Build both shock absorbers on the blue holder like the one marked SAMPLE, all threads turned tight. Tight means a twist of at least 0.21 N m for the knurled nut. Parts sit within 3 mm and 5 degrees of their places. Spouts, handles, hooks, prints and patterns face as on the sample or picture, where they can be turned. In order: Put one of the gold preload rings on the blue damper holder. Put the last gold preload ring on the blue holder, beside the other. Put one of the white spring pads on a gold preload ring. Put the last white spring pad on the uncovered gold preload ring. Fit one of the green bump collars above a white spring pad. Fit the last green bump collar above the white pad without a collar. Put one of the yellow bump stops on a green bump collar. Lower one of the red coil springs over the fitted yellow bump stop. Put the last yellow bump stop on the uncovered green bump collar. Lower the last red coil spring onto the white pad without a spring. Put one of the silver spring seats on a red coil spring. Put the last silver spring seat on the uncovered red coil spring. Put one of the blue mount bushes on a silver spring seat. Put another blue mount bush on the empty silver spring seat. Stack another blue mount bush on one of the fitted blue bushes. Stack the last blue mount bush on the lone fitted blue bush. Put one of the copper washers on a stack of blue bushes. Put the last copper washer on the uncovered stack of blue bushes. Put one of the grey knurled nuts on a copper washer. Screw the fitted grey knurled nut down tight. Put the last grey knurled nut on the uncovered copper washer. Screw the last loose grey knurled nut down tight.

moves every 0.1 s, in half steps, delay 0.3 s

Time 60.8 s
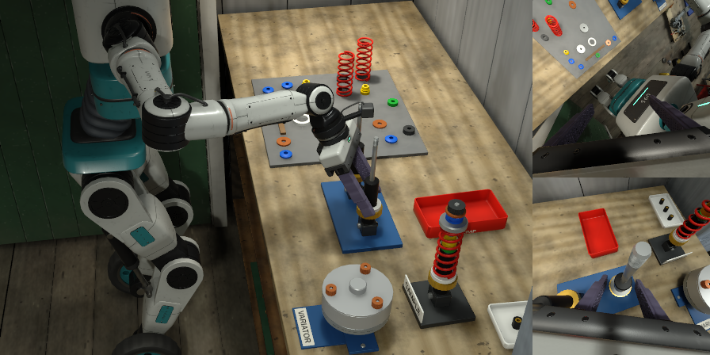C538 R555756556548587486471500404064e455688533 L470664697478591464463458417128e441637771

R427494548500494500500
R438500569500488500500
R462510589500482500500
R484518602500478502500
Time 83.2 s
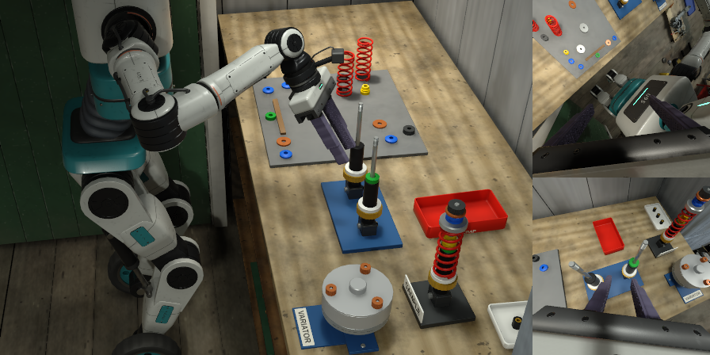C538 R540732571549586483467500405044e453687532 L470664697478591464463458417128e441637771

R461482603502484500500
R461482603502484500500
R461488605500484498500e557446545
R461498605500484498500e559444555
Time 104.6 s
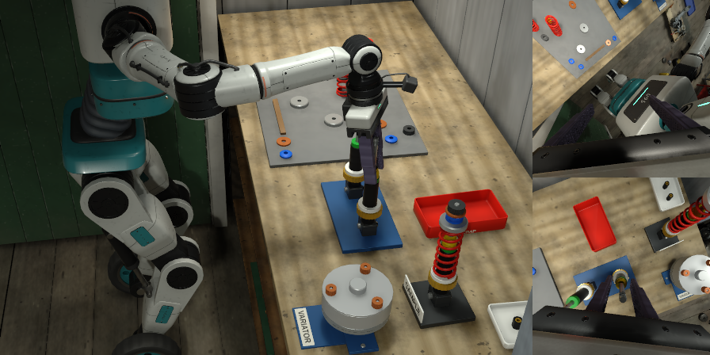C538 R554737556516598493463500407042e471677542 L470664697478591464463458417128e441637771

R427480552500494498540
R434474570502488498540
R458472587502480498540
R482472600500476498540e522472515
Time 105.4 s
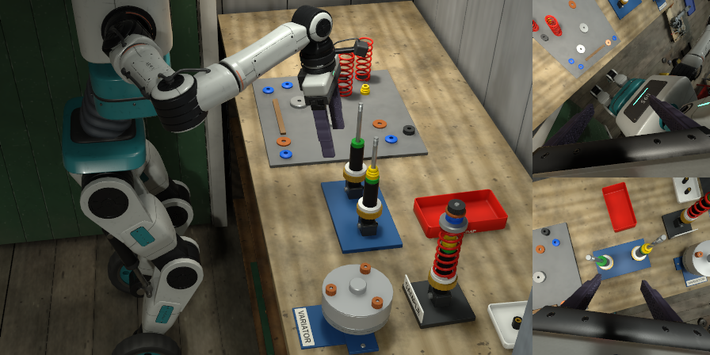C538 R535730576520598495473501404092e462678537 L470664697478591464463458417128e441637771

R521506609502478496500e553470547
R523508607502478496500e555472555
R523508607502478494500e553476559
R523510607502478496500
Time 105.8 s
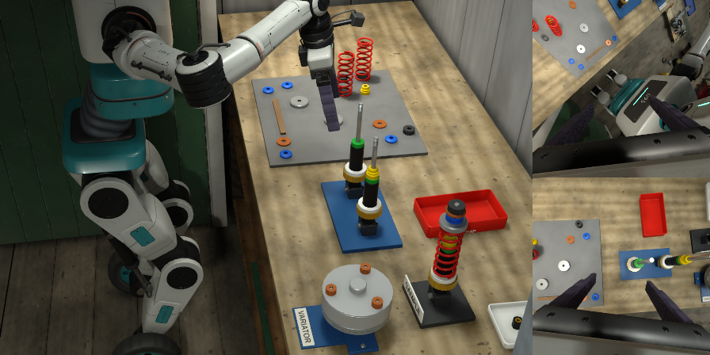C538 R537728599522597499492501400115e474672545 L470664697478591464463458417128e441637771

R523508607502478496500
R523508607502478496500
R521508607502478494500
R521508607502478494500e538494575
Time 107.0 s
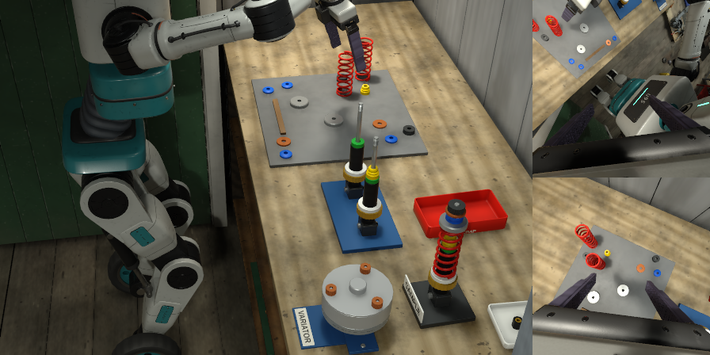C538 R552733672527595514543501410115e502666594 L470664697478591464463459417128e441637771

R515520556502490496500
R509532534502494496500
R506530514
R502520502
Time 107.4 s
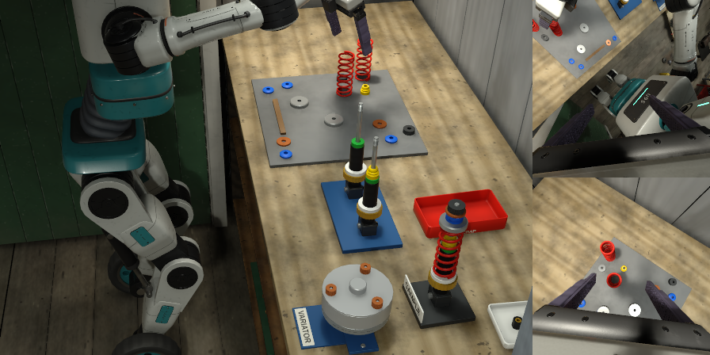C538 R556735693527594518555500417115e504671613 L470664697478591464463459417128e441637771

R500510500500500500500
hold
R500500500
hold
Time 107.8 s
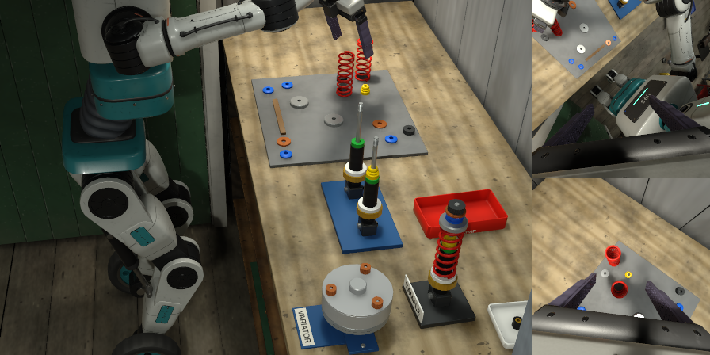C538 R557741697528594520558500418115e505674616 L470664697478591464463458417128e441637771

hold
R500512500
R500526500
R498540500
R500546498e502512498
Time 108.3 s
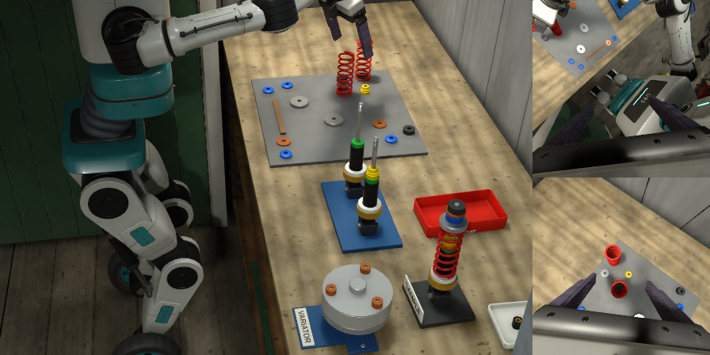C538 R557742697528594520558500418115e505674617 L470664697478591464463458417128e441637771

R500548498
R500542500
R500530502
R500518500
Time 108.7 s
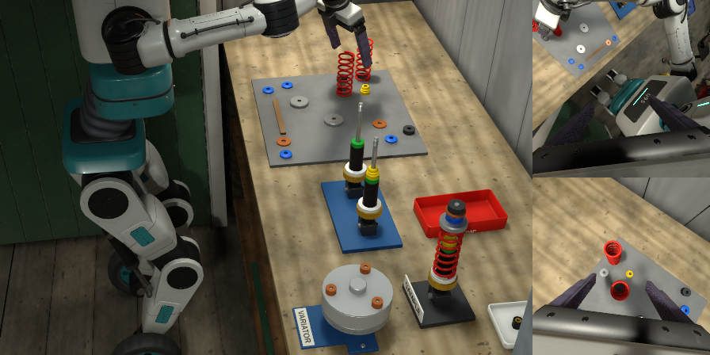C538 R557749697528594520558500418115e505677617 L470664697478591464463458417128e441637771

R500510500
hold
hold
hold
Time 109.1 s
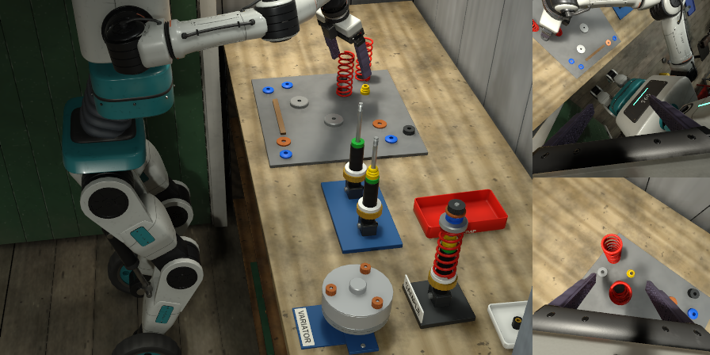C538 R557756697528594520558500418115e506680617 L470664697478591464463458417128e441637771

R500498500500498500460
R500498500500498500460
R500500500500500500460
hold
hold
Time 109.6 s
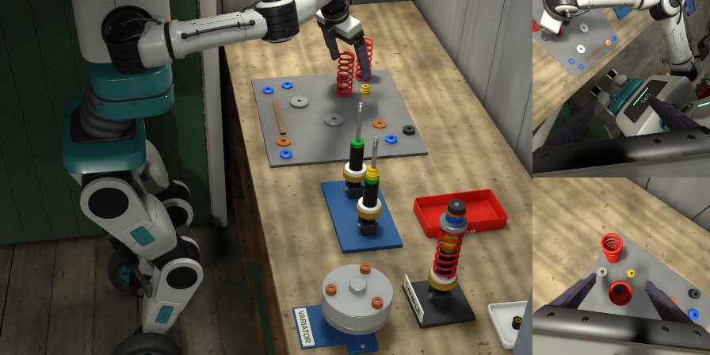C538 R557757697528594520558500419115e506681617 L470664697478591464463458417128e441637771

R500500500500500500460
R500500500500500500460
R500500500500500500460
R500500500500500500460
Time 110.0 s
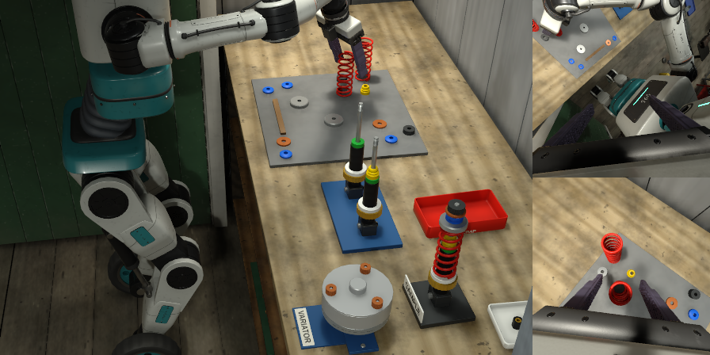C538 R557757697528594520558500419075e506681617 L470664697478591464463458417128e441637771

hold
R500500500500500500460
R500500500500500500490
R500500500500500500490
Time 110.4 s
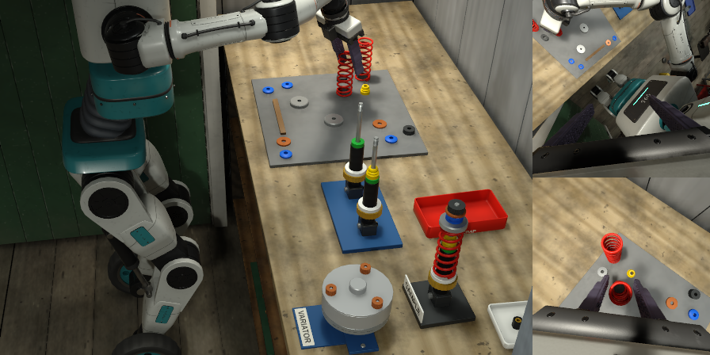C538 R557757697528594520558500419046e506681617 L470664697478591464463458417128e441637771

R500500500500500500490
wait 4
R500488500
R500474496
R500456480500504500500
R499446458500510500500
R502442434500516500500
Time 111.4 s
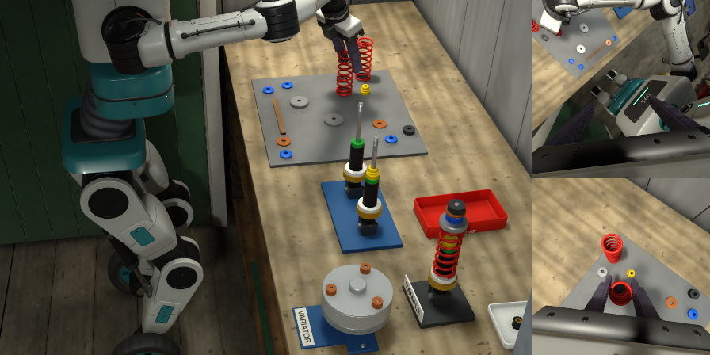C538 R557755697528594520558500419044e506680617 L470664697478591464463458417128e441637771

R502444416500520500500
R500446408500522502500
R500446406500522502500
R500446406500522502500
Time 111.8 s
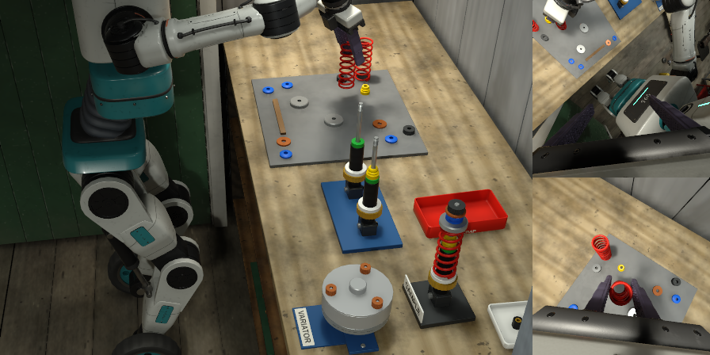C538 R557744686530594517551500414044e505674609 L470664697478591464463458417128e441637771

R500446406498522500500
R502446406498522500500
R502446408500524500500e471472441
R500446408500524502500e469474445
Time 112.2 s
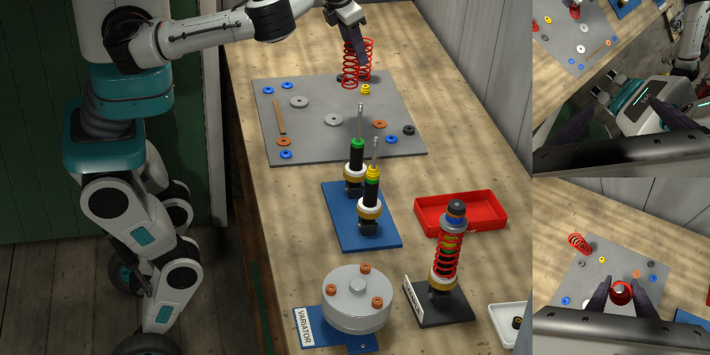C538 R557732666532594513536501407044e502667592 L470664697478591464463458417128e441637771

R500446406498522502500e467480447
R500446406498522500500e467484449
R500446406500522500500e467486451
R500444406500522500500
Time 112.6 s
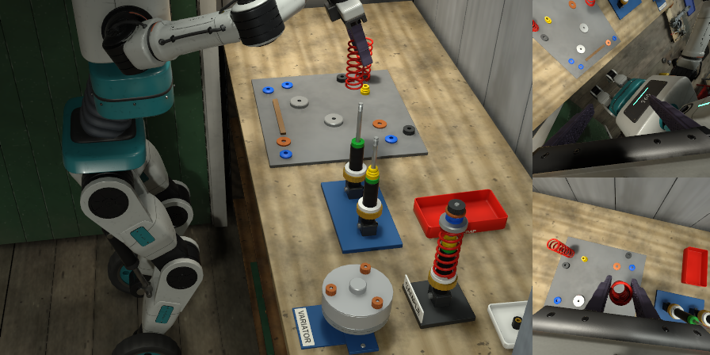C538 R558720646534594507519500402044e496661579 L470664697478591464463458417128e441637771

R502446406500522500500
R502446408498522500500
R500446408498522500500
R500444408500522500500
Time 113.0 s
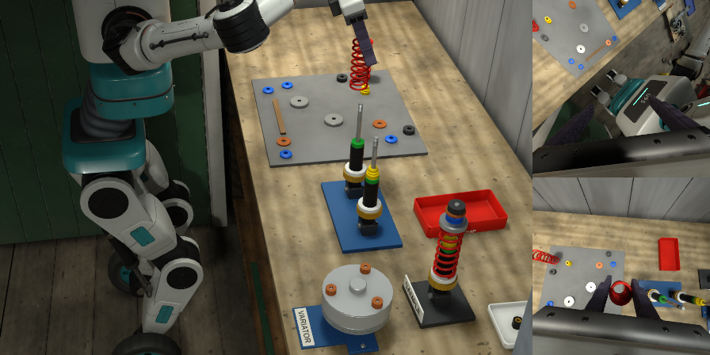C538 R558709625535594502503501400044e489658568 L470664697478591464463458417128e441637771

R500444406500524500500
R500448406498522500500e474486481
R500452404498520500500
R500458402500520500500
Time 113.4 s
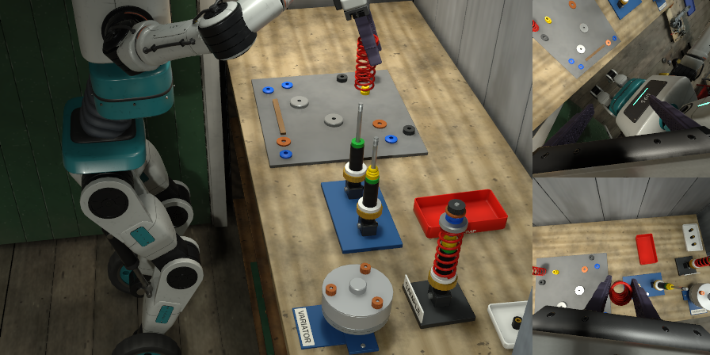C538 R558698607534594497488501401044e483657560 L470664697478591464463458417128e441637771

R500468398500516500500
R501478396498512500500
R501486396498512500500
R500494402500510500500
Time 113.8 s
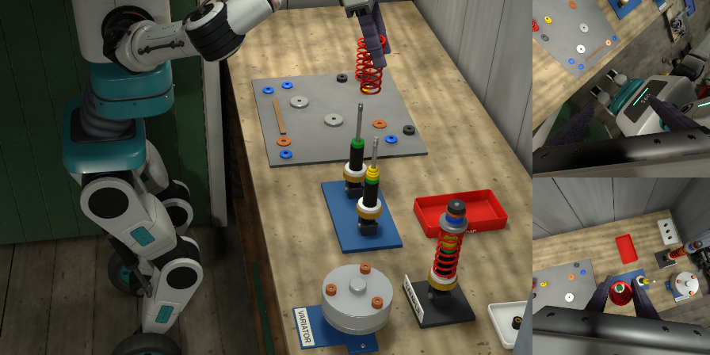C538 R558687584533594491471501404044e478656556 L470664697478591464463458417128e441637771

R500508412500506500500
R500534438498504500500e483518478
R501560464498504500500
R500574484
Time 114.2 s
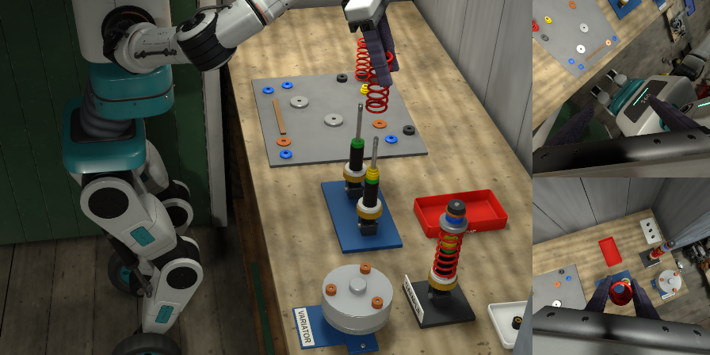C538 R558685562532594489464501407044e474658552 L470664697478591464463458417128e441637771

R500580496
R500572500
R498556502
R498536502
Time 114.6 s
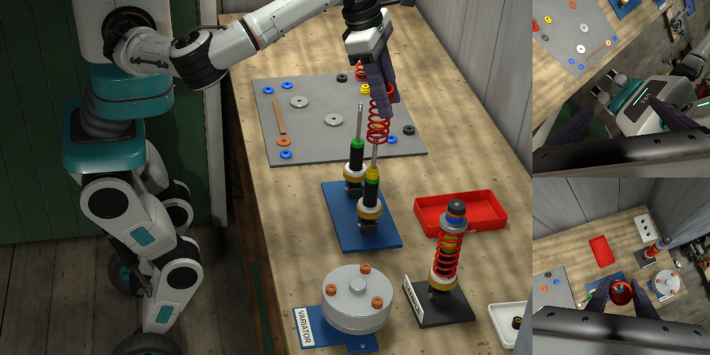C538 R558699554532594487462500407044e470664546 L470664697478591464463458417128e441637771

R500520502
R500510500
hold
hold
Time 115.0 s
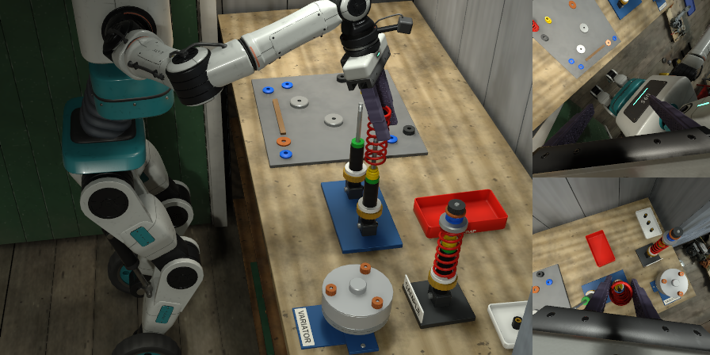C538 R558709554532594487462500407044e469670542 L470664697478591464463458417128e441637771

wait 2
R498506502
R498514502
R500520500
R500520500
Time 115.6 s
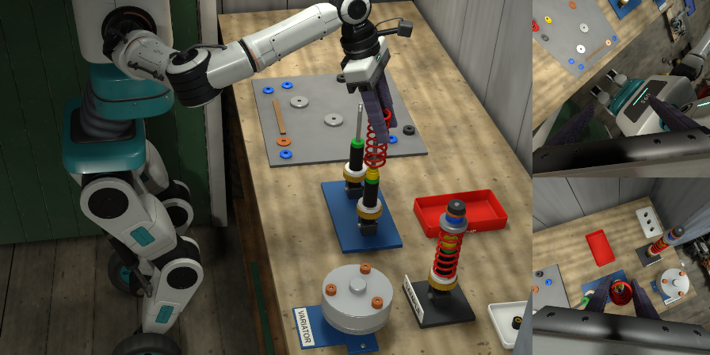C538 R558711554532594487462500407044e468671542 L470664697478591464463458417128e441637771

R500524500
R500530500
R500530500
R498526500
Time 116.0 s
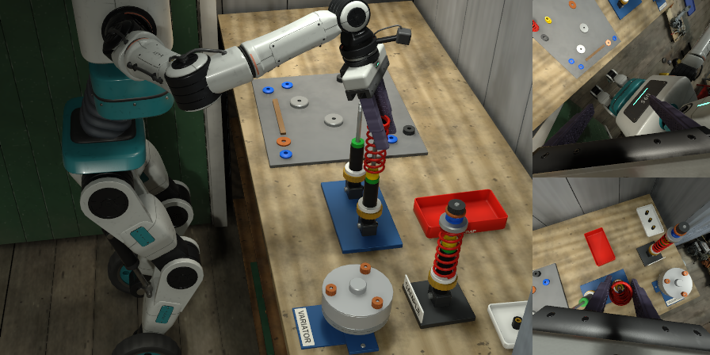C538 R558715555532594487462500407044e468672541 L470664697478591464463458417128e441637771

R498526500
R500530500
R500542500e494504496
R500552500e492510494
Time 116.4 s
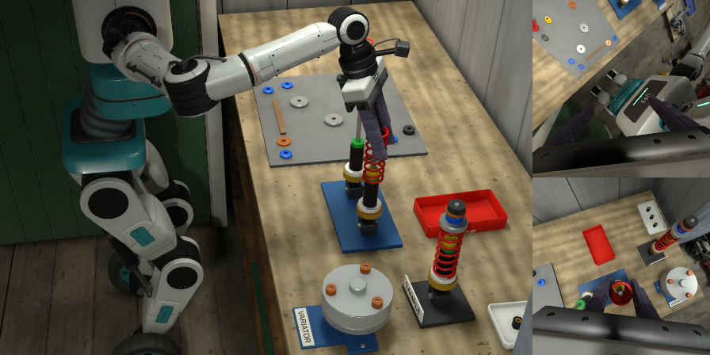C538 R558721555532594487462500407044e467675540 L470664697478591464463458417128e441637771

R500548500e494514494
R500540500
R500526500
R500518500
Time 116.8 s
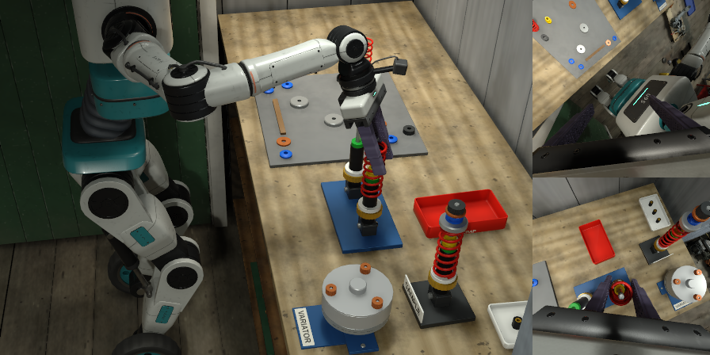C538 R558731554532594487462500407044e466677539 L470664697478591464463458417128e441637771

hold
hold
hold
R500502500500500500517
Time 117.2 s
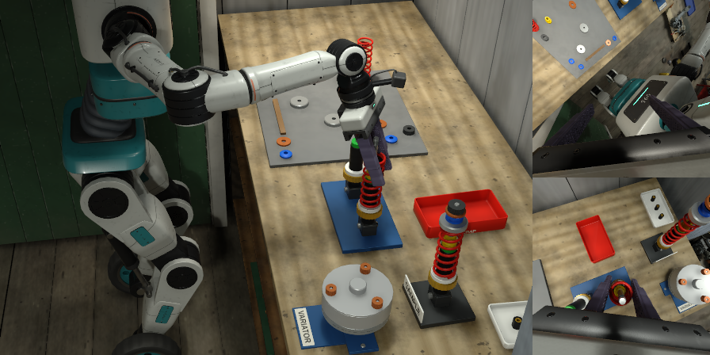C538 R558737554532594487462500407044e466679539 L470664697478591464463458417128e441637771

hold
hold
hold
hold
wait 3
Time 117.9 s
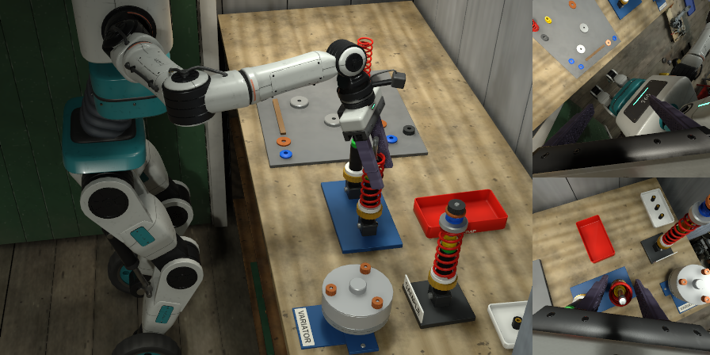C538 R558737554532594487462500407061e466679539 L470664697478591464463458417128e441637771

R488498506
R472496511
R445492523
R425492532
R415494548500498500500
R418496564500494500481
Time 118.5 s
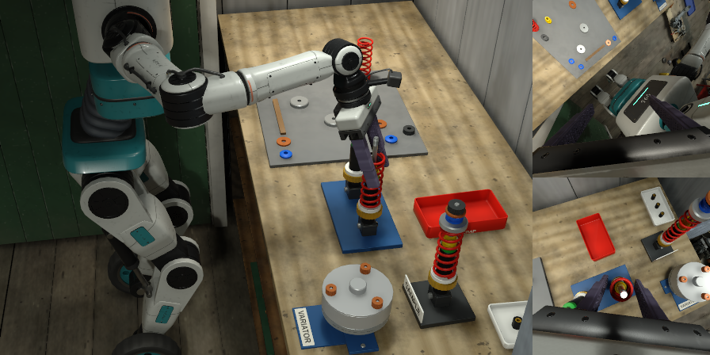C538 R555737556532594487462500407061e464680538 L470664697478591464463458417128e441637771

R442502585500490502500
R472510599502486502500
R501518608502482502500e551464525
R521520609502480502500e567454538
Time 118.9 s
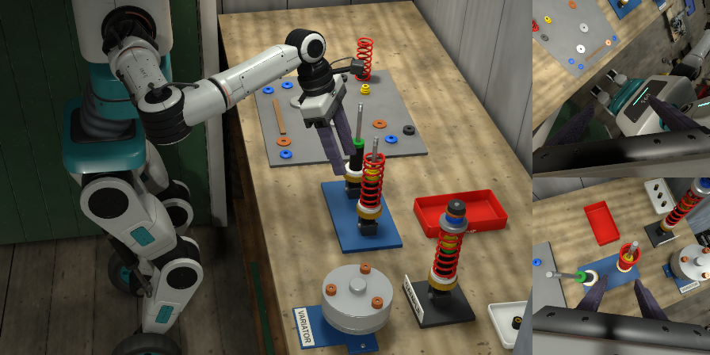C538 R538735566533594487464500407061e454685533 L470664697478591464463458417128e441637771

R531520609500480500500
R531522607500480500500
R531520607502480500500
R533518607502480500500
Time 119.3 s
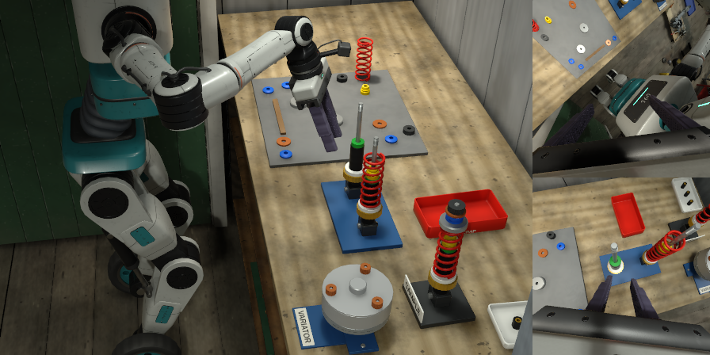C538 R537738588533594491476500403042e464678538 L470664697478591464463458417128e441637771

R533520609502480500500e566478570
R531520609502480500500
R531520607502480498500
R531520605502480498500
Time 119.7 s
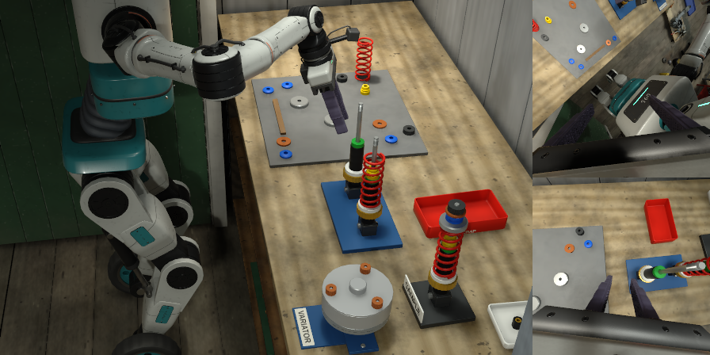C538 R544743611534594496490499400042e481672551 L470664697478591464463459417128e441637771

R533518605502480498500
R531520607500480500500
R531520607500480500500e538508587
R531520605502480498500e532510589
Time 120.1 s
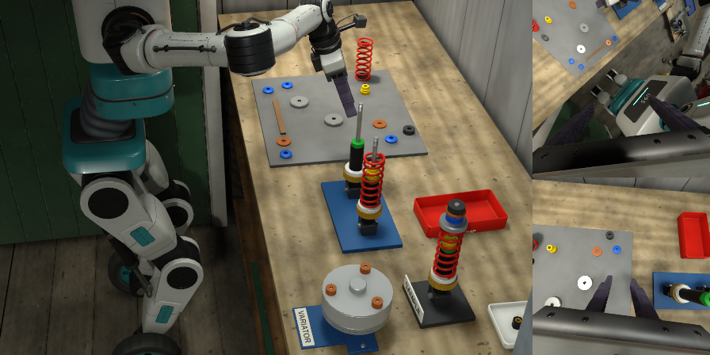C538 R551747635534594501505500400042e494670568 L470664697478591464463459417128e441637771

R531518605502480498500
R533518605500480498500
R533520605500480498500
R531520605502480498500
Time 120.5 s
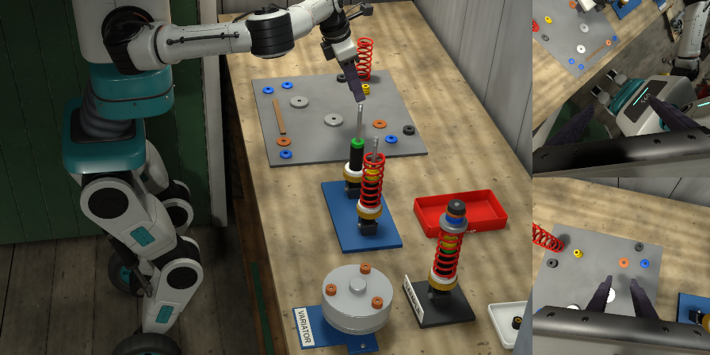C538 R557752658533594506520500402042e503672588 L470664697478591464463459417128e441637771

R530518597502482498500
R528518585500484498500
R522526563500488498500
R513536538
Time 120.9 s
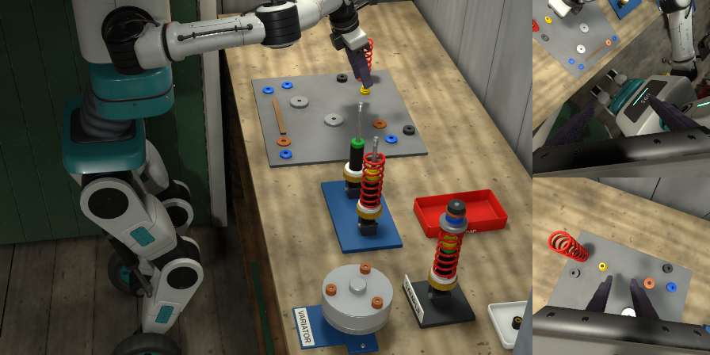C538 R564756681532594511534500406042e506679609 L470664697478591464463459417128e441637771

R508532514500498498500
R504522502
hold
hold
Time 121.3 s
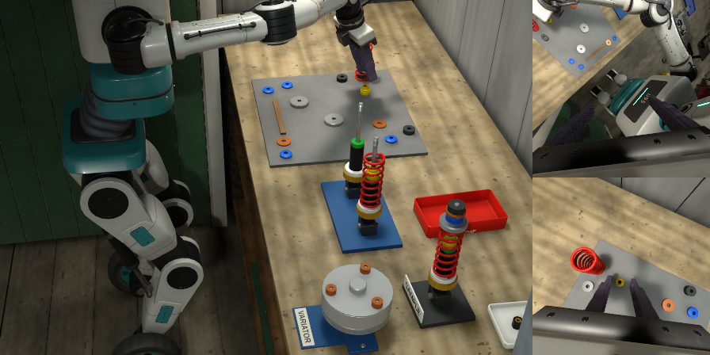C538 R568762695530594514542500409042e505687625 L470664697478591464463458417128e441637771

hold
R502500500
R502502500
R500512500
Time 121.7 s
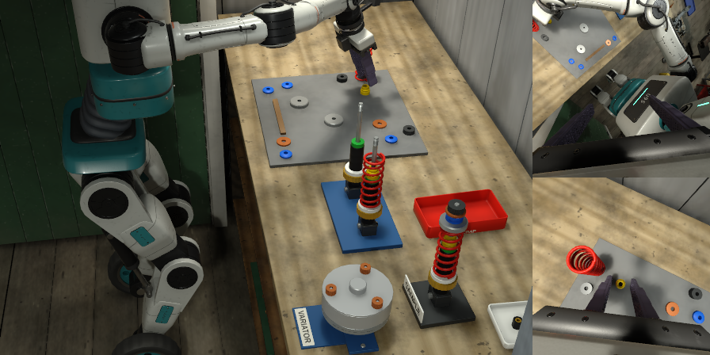C538 R568765696531594514543500410042e505689626 L470664697478591464463458417128e441637771

R500522500
R500530500
R500532500
R500526500
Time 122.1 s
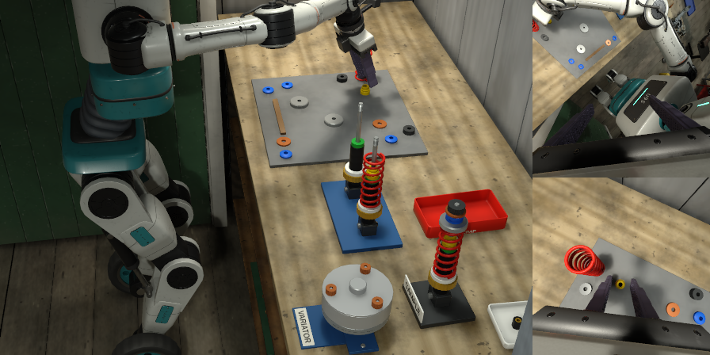C538 R569767696531594514543500409042e505689626 L470664697478591464463458417128e441637771

R500518500
R500510500
hold
hold
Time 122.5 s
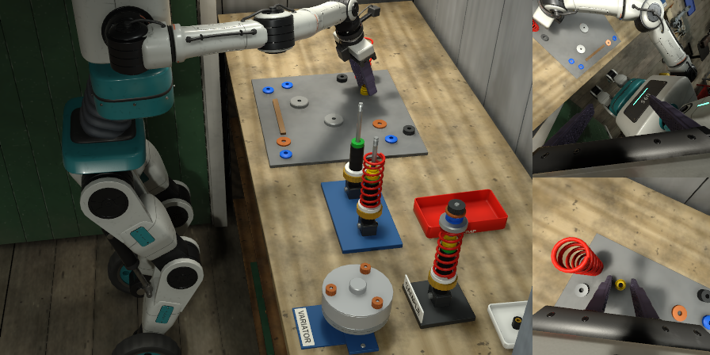C538 R569773696531594514542500409042e504693627 L470664697478591464463458417128e441637771

R500498500502500500460
R500498500502500500460
R500500500500500500460
hold
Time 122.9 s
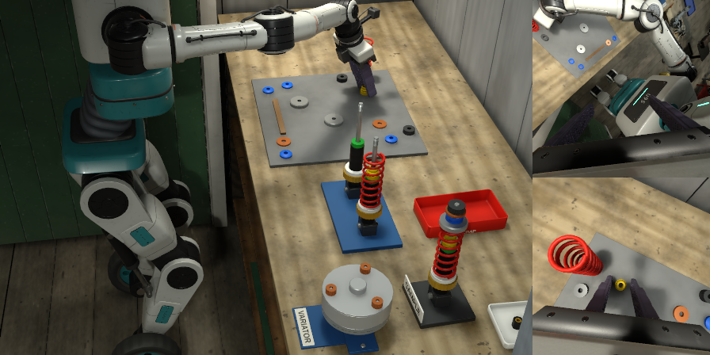C538 R569774696531594514543500410042e504693627 L470664697478591464463458417128e441637771

hold
R500500500
hold
hold
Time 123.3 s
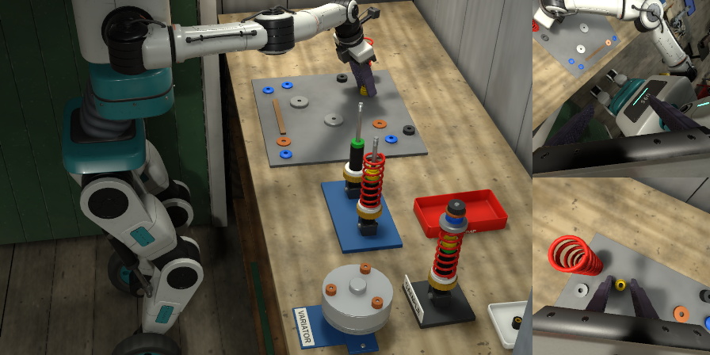C538 R569774696531594515543500409042e504693627 L470664697478591464463458417128e441637771

hold
R500500500500500500474
hold
hold
hold
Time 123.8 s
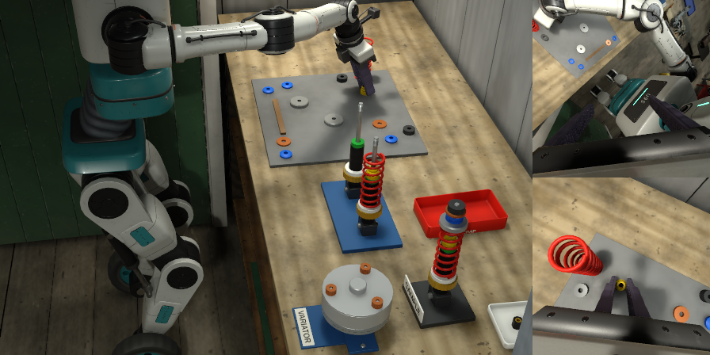C538 R569774696531594515543500409024e504693627 L470664697478591464463458417128e441637771

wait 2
R500486500
R500472496
R497454478500504500500
R493444456500508500500
R490438432500512502500
R486438416500514502500
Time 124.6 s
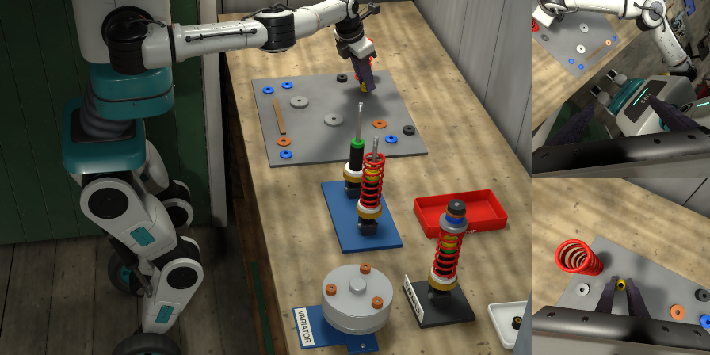C538 R569770695531594515542500409024e505692626 L470664697478591464463458417128e441637771

R484438410500516502500
R484438410500516502500e490446418
R484438410500516502500
R484438410498516502500
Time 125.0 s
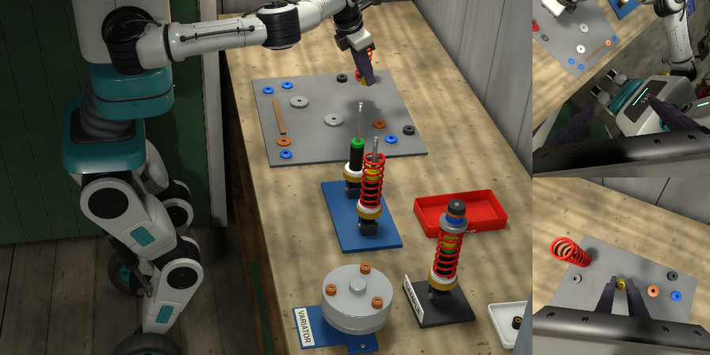C538 R566756680533594512534500406024e506681610 L470664697478591464463458417128e441637771

R486440410498516502500
R486438410498516502500
R484438408500516502500
R484438410500516500500
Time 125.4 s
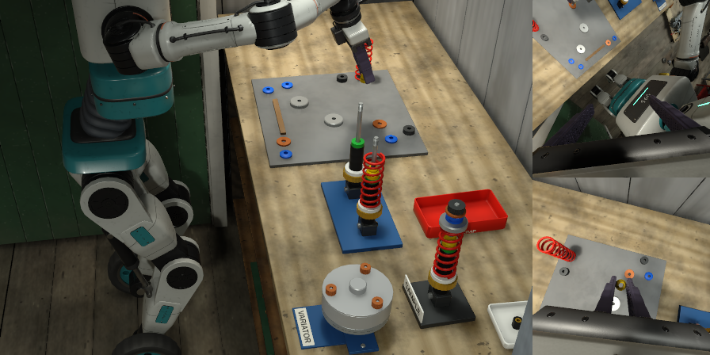C538 R563742660534594508522500402024e503671592 L470664697478591464463458417128e441637771

R486440410498518500500
R486438410498518502500
R486438410500516502500
R484438410500516500500e457482449
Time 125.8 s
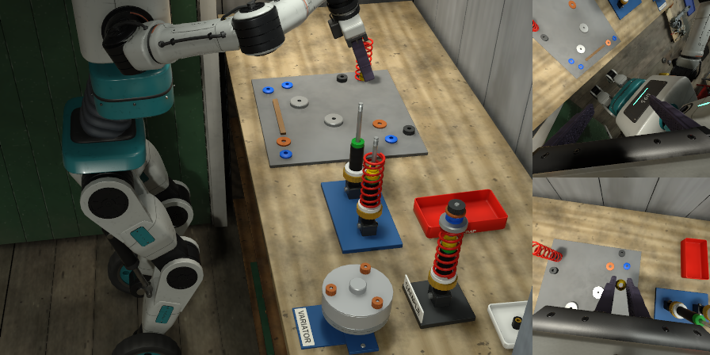C538 R560729640535594504510501401024e496665576 L470664697478591464463458417128e441637771

R484440410498516500500e457484453
R484442410498516502500e459490457
R484450406498514502500
R484458402500512500500
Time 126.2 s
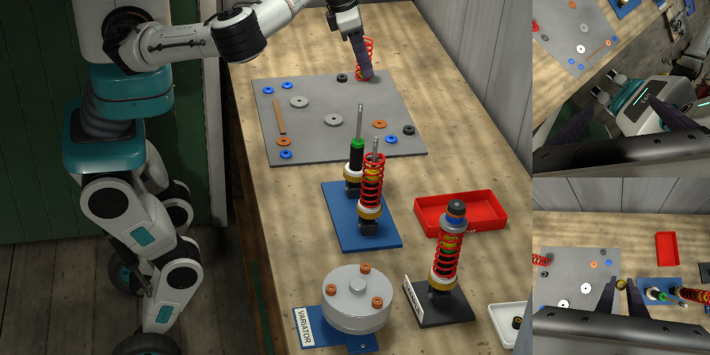C538 R556715621535594500498501400024e487661564 L470664697478591464463458417128e441637771

R484468406500510500500
R486482416498508500500
R490500434498506500500
R493516454
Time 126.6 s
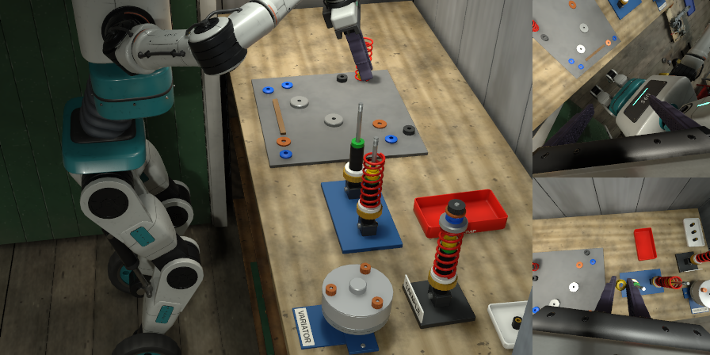C538 R553706603534594497489501401024e478661554 L470664697478591464463458417128e441637771

R497522476
R500518492
R500510500
R500504500
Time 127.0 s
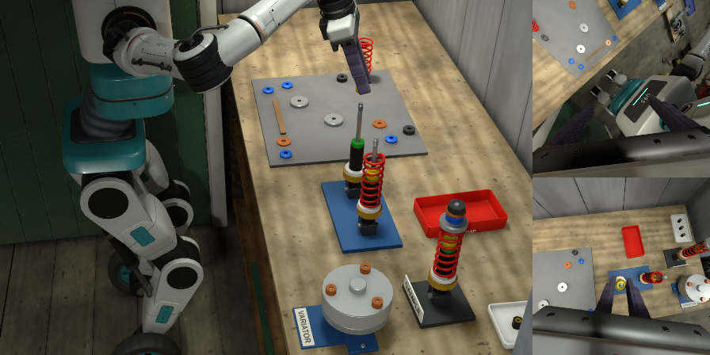C538 R551706587534594495485500401024e472666546 L470664697478591464463458417128e441637771

hold
hold
R500512500500502500500
R500522502
